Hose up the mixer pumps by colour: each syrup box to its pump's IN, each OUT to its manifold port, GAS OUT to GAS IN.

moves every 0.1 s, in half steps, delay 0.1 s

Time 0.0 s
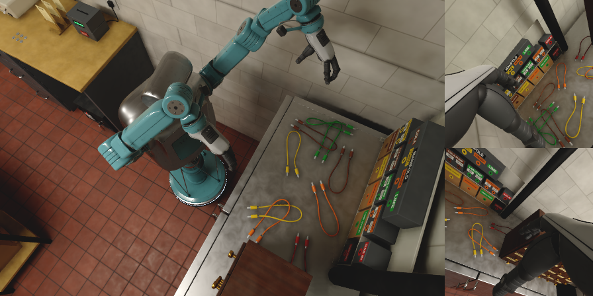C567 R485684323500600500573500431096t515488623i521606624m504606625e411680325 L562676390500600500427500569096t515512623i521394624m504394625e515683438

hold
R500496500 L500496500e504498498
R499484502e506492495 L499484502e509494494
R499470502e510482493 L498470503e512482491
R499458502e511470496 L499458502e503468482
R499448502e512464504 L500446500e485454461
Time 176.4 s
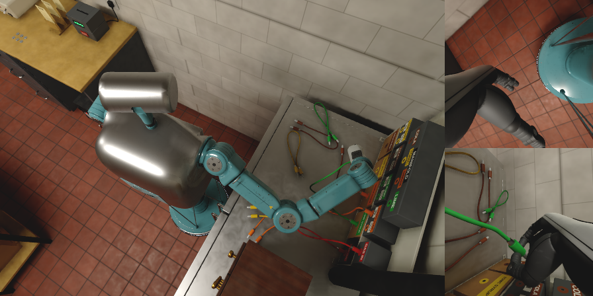C567 R623754338555583501498500600004t518533606i518559607m506545562e540736284 L385906395471566430486425435096t515512623i521394624m504394625e377788394

R531522463501538498500
R531524463500536497500
R529526465500536497500
R528530466498538499500e495500494
R530534470498536499500e500496497
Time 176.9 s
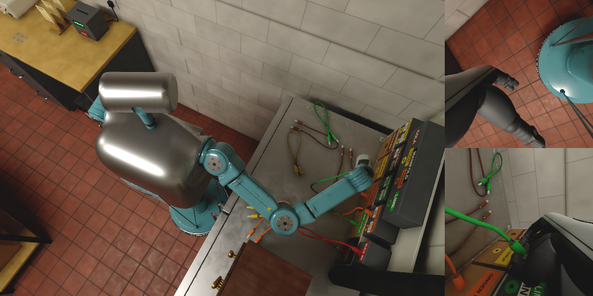C567 R630761327554582482532500595004t518533606i518559607m506545562e538738282 L385906395471566430486425435096t515512623i521394624m504394625e376788394

R531538473498530499500t500507497i501492496
R530538477498524499500t500509496i502491495
R518524486t500508497i502492496
R505508496501504498500t500506498i501493497
R500500500
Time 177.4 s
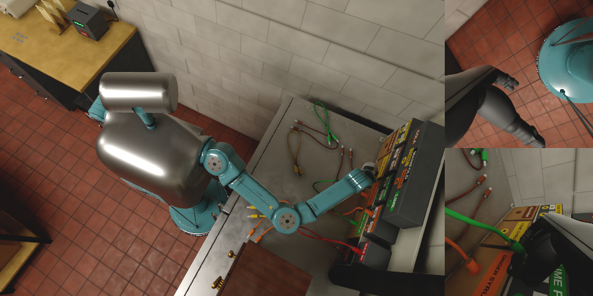C567 R636768322550582472548500588004t517533606i519559607m506545562e539738283 L385906395471566430487425435096t515512623i521394624m504394625e376789393

Rt501507497
hold
hold
R509500494500512500500t501506497i501494497
R520502487500522503500i501495498
R521502489500518503500t501505498
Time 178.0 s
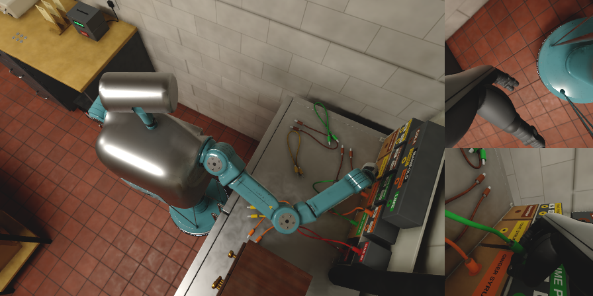C567 R637768321549582470553500585004t517533607i518559607m506545562e540737284 L385906395471566430486425435096t515512623i521394624m504394625e376789394

R516500492
R512496494
R510494497i501496498
R506492499
R504490501
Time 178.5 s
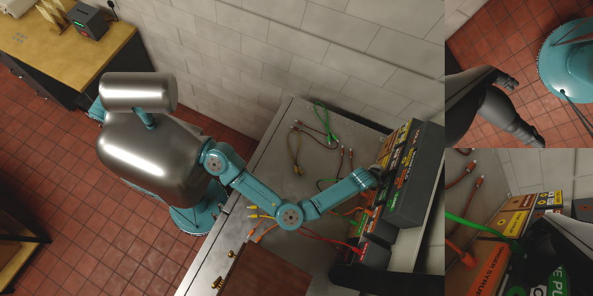C567 R641768319546582467557500582004t517533607i519559607m506545562e542735286 L385906395471566430486425435096t515512623i521394624m504394625e376789393

R504490501
R504490501
R506494499t500506497i501495498
Rt499507496i500494497
Rt499508496i500493497
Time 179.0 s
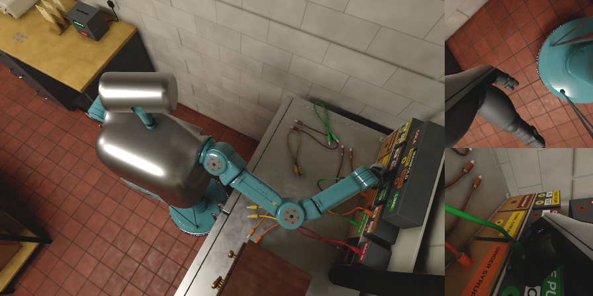C567 R641766320546582467557501582004t519532607i519558607m506545562e542735286 L385906395471566430486425435096t515512623i521394624m504394625e376789393

R504498498t499509496i501493497
Rt499510495i501492496
hold
hold
hold
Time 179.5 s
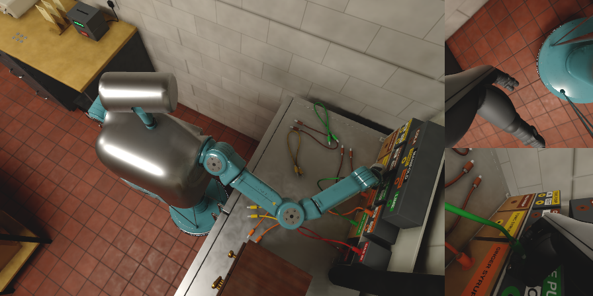C567 R641766320546582467557500582004t519533606i518558607m506545562e542735286 L385906395471566430486425435096t515512623i521394624m504394625e376789393

hold
R502498497
R496498502
R488498506
R480498510
R479500511500500500500t500506497i501494497
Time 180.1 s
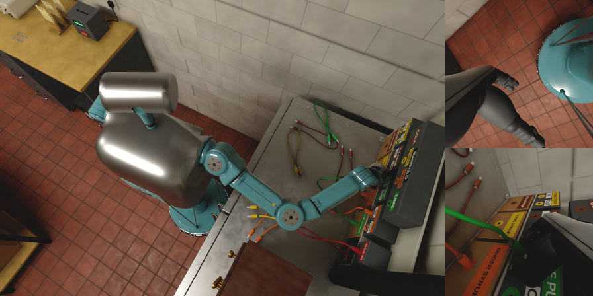C567 R639766321546582467557500582004t517533606i518558607m506545562e541736285 L385906395471566430486425435096t515512623i521394624m504394625e376788393

R487500508t501504499i501496499
hold
hold
hold
hold
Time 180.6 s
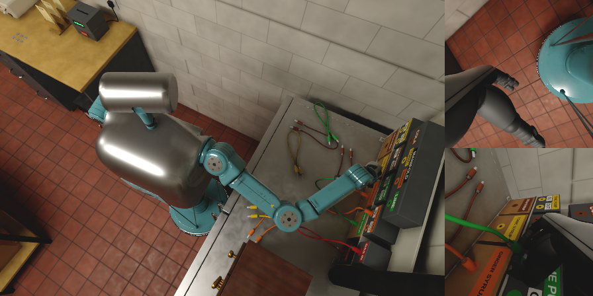C567 R637766322547582467557500582004t517533607i519559608m506545562e540737284 L385906395471566430486425435096t515512623i521394624m504394625e376789394

hold
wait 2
R506508495
R510516490
R513514490
R514506491
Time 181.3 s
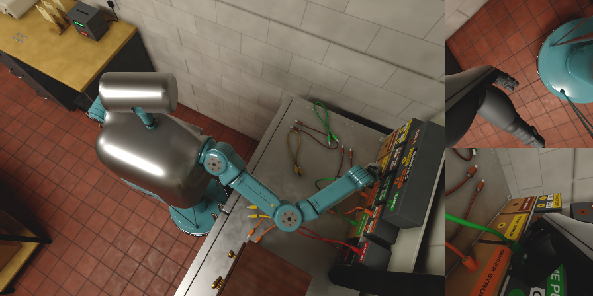C567 R639768320547582467557500582004t517533607i519559608m506545562e541737285 L385906395471566430486425435096t515512623i521394624m504394625e376789394

R512500494
R508498496
R504496498
R503496500
R502494501
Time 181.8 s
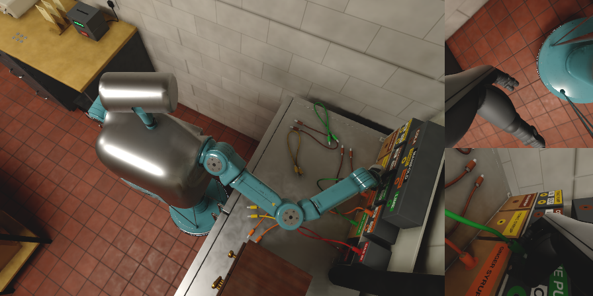C567 R641768319547582467557500582004t517533607i519559608m506545562e542736286 L385906395471566430486425435096t515512623i521394624m504394625e376789393

R502492501
R502492501
R502492501
R503492500t500506497i500495498m500500501
R503492500t500507496i501494497
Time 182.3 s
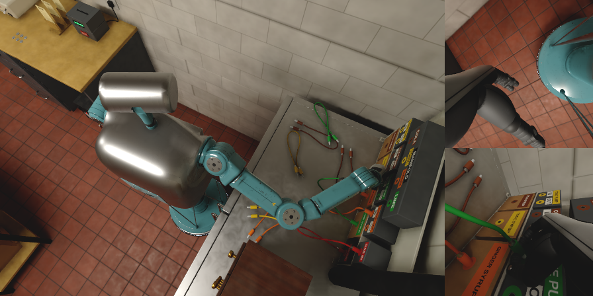C567 R641767319547582467557500582005t518533607i519559608m506545562e542735286 L385906395471566430486425435096t515512623i521394624m504394625e376789393

R504496498t500508496
Rt500509495i501493496
R504498498t500510495i501492496
hold
R504498498
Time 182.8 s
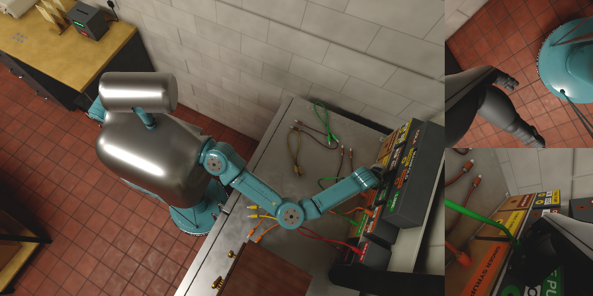C567 R641766319547582467557500582004t518533606i518558607m506545563e542735286 L385906395471566430486425435096t515512623i521394624m504394625e376789393

hold
hold
hold
R506498495
R510498490t500515492i502487493
